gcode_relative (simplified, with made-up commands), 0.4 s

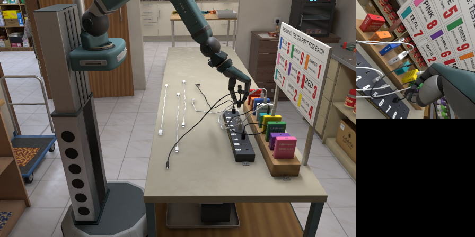R 650 -230 178, 3 -29 -96, 100 -2 3, 4, tips 16 32 125, 17 57 126, 6 45 63. Base. Camera 439 -1291 639, -3 89 -45, 100 2 -1

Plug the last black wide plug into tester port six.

G91 G1 X9.0 Y-7.2 Z-24.9 A-3.3 B0.4 C3.6 S0.0
M100 (thumb) -1.0 -2.1 1.1
M100 (index) -1.2 2.7 0.9
